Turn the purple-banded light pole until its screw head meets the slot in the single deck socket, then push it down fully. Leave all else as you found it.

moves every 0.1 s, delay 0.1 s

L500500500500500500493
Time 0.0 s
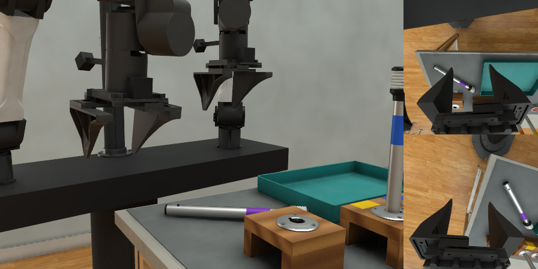C509 R466534403501600501579499561075 L508523466500600499580500560075

L499504488498496502500
L498510468495489504494
L499519450493482507500
L501529434493475509493
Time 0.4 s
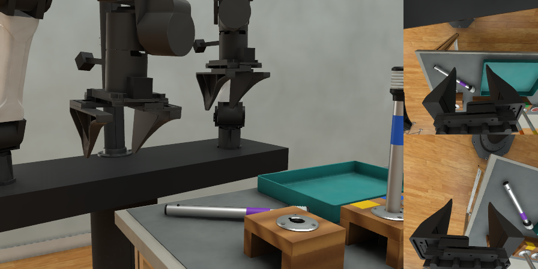C509 R466534403501600501579499561075 L508523465499600499579501561062

L505536424492470510500
L507538422493468511500
L507539423493468511500
L507538423493468511500
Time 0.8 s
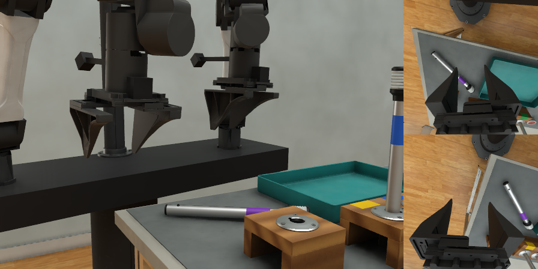C509 R466534403501600501579499561075 L510533450494600496564507577055

L507539424493468511500
L507540426494468511500
L508540430494470511500
L508539435495472510500
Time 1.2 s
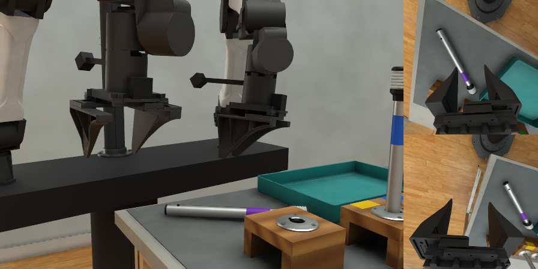C509 R466534403501600501579499561075 L512543433488599491542513590055

L508534444496476509500
L507529454496481507500
L505521464497486506500
L504513475497490504500
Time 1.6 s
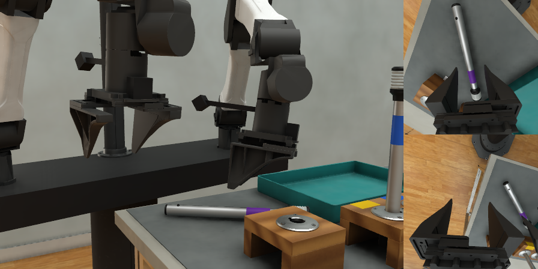C509 R466534403501600501579499561075 L514553421484598487524517596055

hold
hold
hold
hold
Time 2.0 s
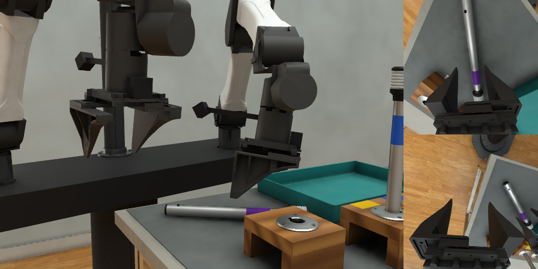C509 R466534403501600501579499561075 L514555417483597485518518597055

L501504493499498502490
L500515496500496503500
L498527500502495504491
L497535503503494505500
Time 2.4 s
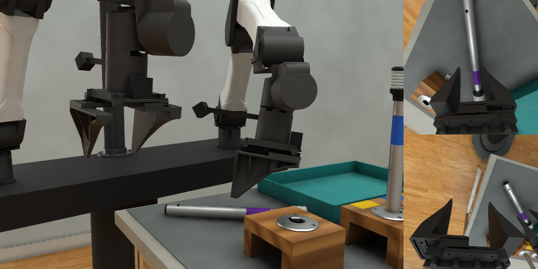C509 R466534403501600501579499561075 L514555417483597484518519597037

L497542508
L498541510506495504500
L499533507
L501523502
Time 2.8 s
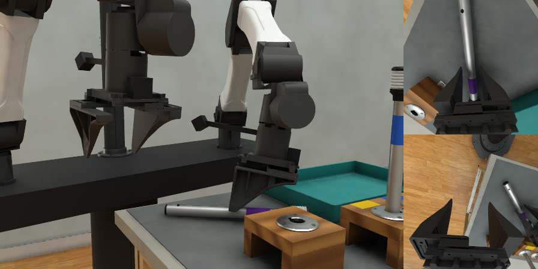C509 R466534403501600501579499561075 L513563419481597487514516598036

hold
hold
hold
hold
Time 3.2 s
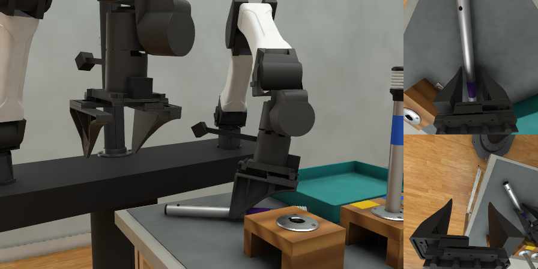C509 R466534403501600501579499561075 L513564419481597486514517598036

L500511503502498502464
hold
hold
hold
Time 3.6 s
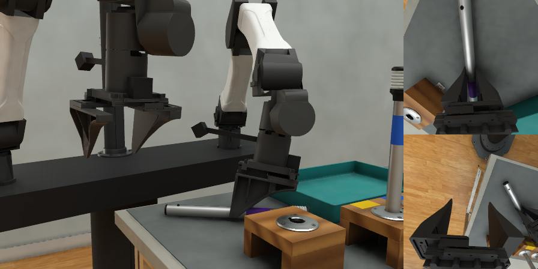C509 R466534403501600501579499561075 L513564418481597485513517598018

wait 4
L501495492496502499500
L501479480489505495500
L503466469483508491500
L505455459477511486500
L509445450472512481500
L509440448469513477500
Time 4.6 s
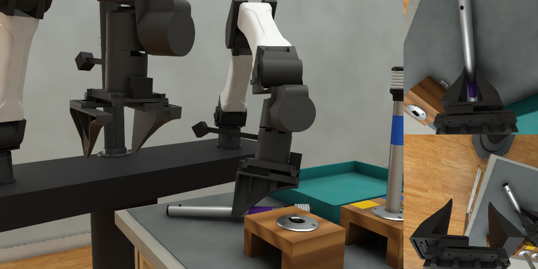C509 R466534403501600501579499561075 L514562415484597481518521596018

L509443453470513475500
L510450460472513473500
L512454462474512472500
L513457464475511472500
